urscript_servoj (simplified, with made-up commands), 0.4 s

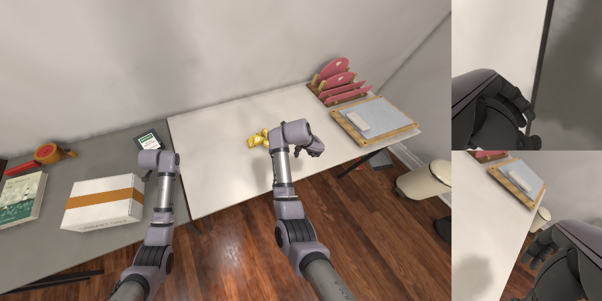R joints 38 -5 70 -42 -97 63, 603 -336 187, -7 -5 -100, 33 -94 2, 47, tips 15 16 124, 23 78 125, 5 78 125, -11 40 66, -27 38 59. L joints 25 -3 82 0 -81 -106, 608 290 87, 51 54 -67, -6 80 60, 19, tips 15 -30 124, 22 -65 125, 5 -64 125, -11 -40 65, -27 -37 59. Torso joints 478. Base. Head 0 58. Camera 229 0 807, 53 0 -85, 0 -100 0
right: servoj([0.6624, -0.0824, 1.2150, -0.7276, -1.6881, 1.0949])
right: rq_move(130)
right: set_thumb([0.015, 0.016, 0.124])
right: set_index([0.023, 0.078, 0.125])
right: set_middle([0.005, 0.078, 0.125])
right: set_ring([-0.011, 0.040, 0.066])
right: set_little([-0.027, 0.038, 0.059])
left: servoj([0.4291, -0.0515, 1.4315, -0.0039, -1.4070, -1.8414])
left: rq_move(203)
left: set_thumb([0.015, -0.030, 0.124])
left: set_index([0.022, -0.065, 0.125])
left: set_middle([0.005, -0.064, 0.125])
left: set_ring([-0.011, -0.040, 0.065])
left: set_little([-0.027, -0.037, 0.059])
set_torso([0.478])
set_base([0.000, 0.000, 0.0000])
set_head([-0.0002, 1.0122])

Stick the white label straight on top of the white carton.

right: rq_move(129)
right: set_thumb([0.015, 0.015, 0.124])
right: set_ring([-0.012, 0.040, 0.066])
left: servoj([0.4536, -0.0669, 1.3219, -0.1821, -1.3284, -2.0495])
left: rq_move(194)
left: set_thumb([0.015, -0.028, 0.125])
left: set_index([0.022, -0.066, 0.126])
left: set_middle([0.005, -0.066, 0.126])
left: set_ring([-0.011, -0.040, 0.067])
left: set_little([-0.027, -0.037, 0.060])
set_base([0.000, 0.000, -0.0003])
set_head([0.0027, 1.0127])
